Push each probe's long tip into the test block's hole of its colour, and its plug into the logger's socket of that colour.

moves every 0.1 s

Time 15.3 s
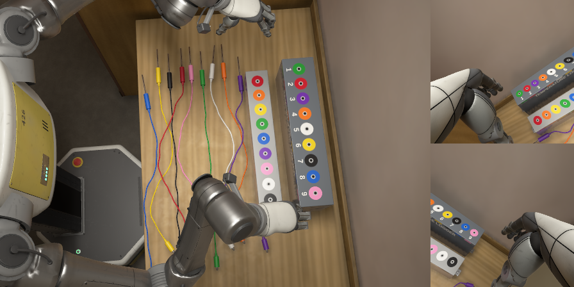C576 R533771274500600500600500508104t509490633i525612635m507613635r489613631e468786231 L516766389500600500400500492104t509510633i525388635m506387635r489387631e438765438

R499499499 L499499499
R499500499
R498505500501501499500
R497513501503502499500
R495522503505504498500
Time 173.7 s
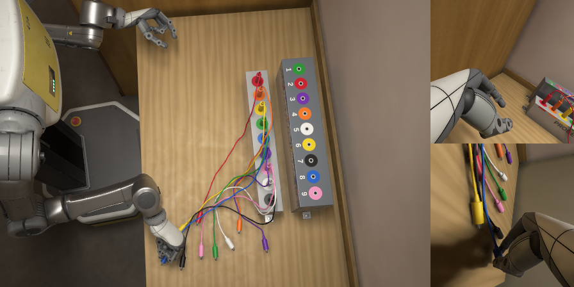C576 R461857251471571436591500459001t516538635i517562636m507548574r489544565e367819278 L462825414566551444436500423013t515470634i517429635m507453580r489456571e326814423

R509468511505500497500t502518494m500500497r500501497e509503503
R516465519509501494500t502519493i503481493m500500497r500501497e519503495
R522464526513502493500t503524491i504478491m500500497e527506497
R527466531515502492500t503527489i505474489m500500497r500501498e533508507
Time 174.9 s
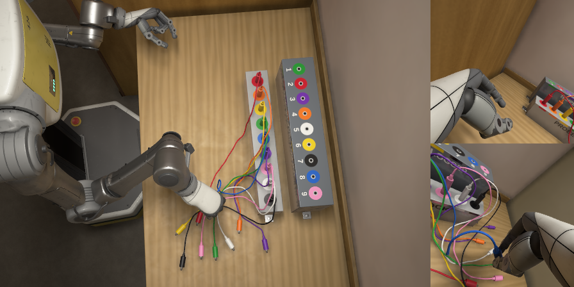C576 R496824287497599487587496452002t516537635i518563636m507549567r489547559e406824288 L462825415566551444436500423013t515470634i517429635m507453580r489456571e326814423

R540479526516501491500t503523491i503477490e538492487
R540480525516502491500t504527489i504474488e535492497
R542481524516502490500t504530487i504471486e532493508
R544483522516502490500t505534485i506469485e529494508
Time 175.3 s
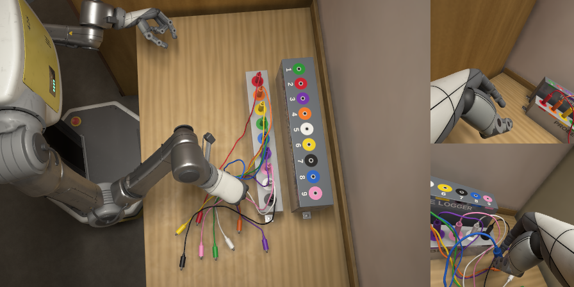C576 R514816298509599509586496449002t516537635i517562636m507549567r489547560e422821287 L462825414566551444436500423013t515470634i517429635m507453580r489456571e325813423

R545483520516502490500t505537483i507466482e528492502
R547484517516502490500t505536483e526491504
R549487514517502490500t506536483e524492510
R550490510517502490500t506536483
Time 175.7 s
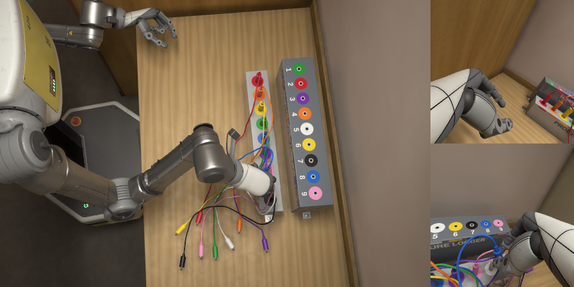C576 R534809307522593531584498446002t516538635i517562636m507549567r489547560e433817290 L462825414566551444436500423013t515470634i517429635m507453580r489456571e325813423

R551494506516502489500t505536483e520492505
R551498500515502489500t505536483e518492499
R549504495515502490500t506536483e515493499
R542511491514503491500t506536483e510495501
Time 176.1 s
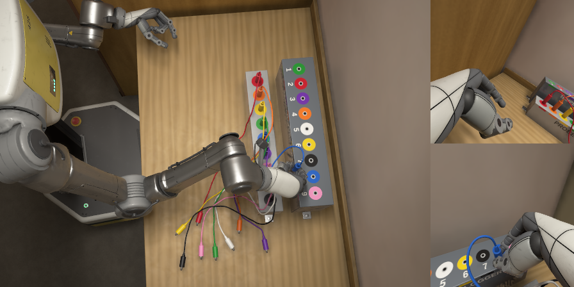C576 R556808309534580549583500444002t516538635i517562636m507549567r489547560e442814291 L462825415566551444436500423013t515470634i517429635m507453580r489456571e325814423

R534516489511503492500t506536483e506497501
R524518489507502494500t506536483
R515515492504501496500t506536483
R506509495t506536483
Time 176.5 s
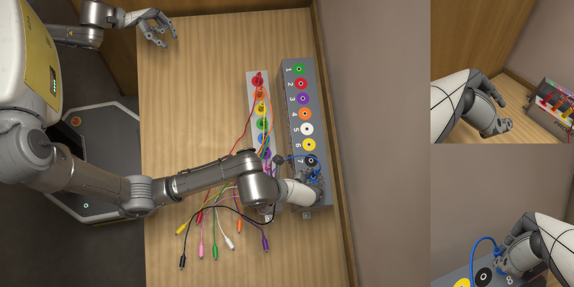C576 R567814306540571558582501443002t516538635i517562636m507549567r489547560e444812291 L462825414566551444436500423013t515470634i517429635m507453580r489456571e325814423

Rt505534484i506467483
Rt504527489i505474488r500500499
Rt503519493i503482493m500500499
Rt503518494i503483494
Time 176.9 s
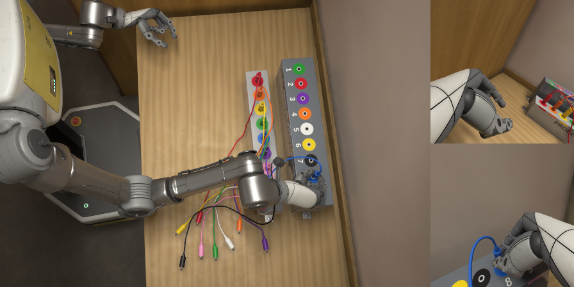C576 R568815305541571558582500442002t516538635i517562636m507549567r489547560e444813291 L462825414566551444436500423013t515470634i517429635m507453580r489456571e325814423

Rm500500501
R498502500498500498500m500500501
R497504501497500495500
R497506501497500495500
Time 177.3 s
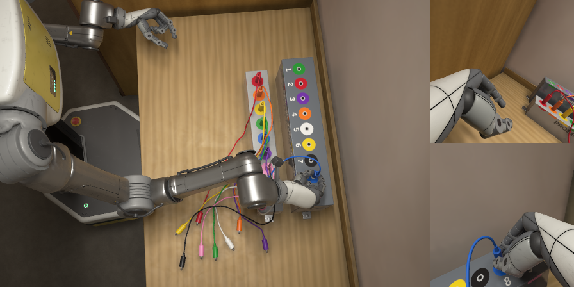C576 R568816305543571556581496442002t516537635i518563636m507549567r489547560e442813291 L462825414566551444436500424013t515470634i517429635m507453580r489456571e325814423

R497505501
R499505501
R499505500
R499507500
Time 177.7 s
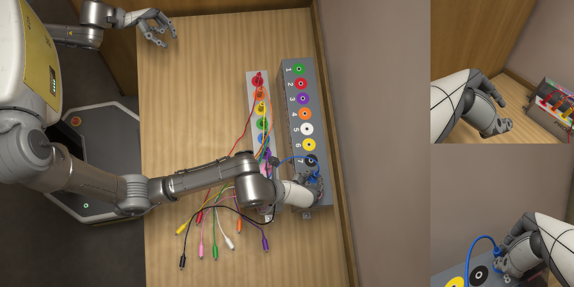C576 R567818305545570555581493442002t516538635i518563636m507549567r489547560e441814292 L462825415566551444436500424013t515470634i517429635m507453580r489456571e325814423

R499511500t504521493i502479492r500500501
R500514501t504525490i503475489
R501516501t505528488i505472487e498501496
R501516501t505531487i506469485e498500495
